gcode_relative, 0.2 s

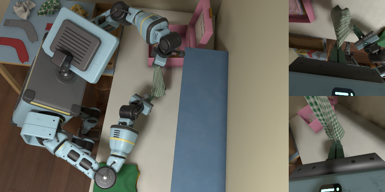R 505 45 972, 40 71 -58, 87 -48 1, 2. L 512 135 1160, -30 3 -95, -9 -100 0, 2. Base. Camera 578 -639 2399, -7 43 -90, 99 13 -1

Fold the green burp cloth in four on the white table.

T1 G91 G1 X1.2 Y-4.5 Z4.7 A-2.9 B1.3 C1.6 S0.0
T2 G91 G1 X-2.6 Y4.1 Z3.8 A-0.4 B-2.2 C-4.7 S0.0
